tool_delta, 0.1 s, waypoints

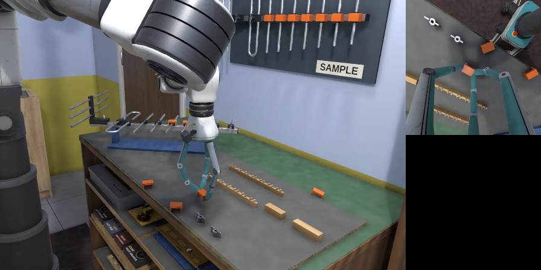R 0 408 775, 0 100 0, -59 0 81, 18, tips 0 -34 201, 5 3 199, -4 4 199. Base. Camera 453, 1 32 95, 100 -2 0

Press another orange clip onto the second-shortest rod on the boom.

R443563461500501479499t500526494i487480490m513480491 B500500500
